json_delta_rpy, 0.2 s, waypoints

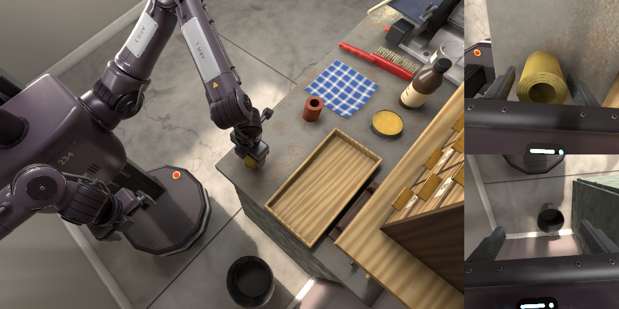R 306 31 136, 0 0 -100, 0 100 0, 110. L 381 394 39, 0 0 -100, 100 0 0, 76. Camera 614 190 778, -35 21 -91, 71 70 -11

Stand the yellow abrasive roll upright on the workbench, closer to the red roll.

{"right": {"position": {"x": -0.6, "y": -0.7, "z": 0.2}, "rotation": {"roll": 0.1, "pitch": -0.1, "yaw": 0.0}}, "left": {"position": {"x": -0.7, "y": -0.1, "z": -5.8}, "rotation": {"roll": 0.1, "pitch": -0.2, "yaw": 0.0}, "grip": 0.41}}
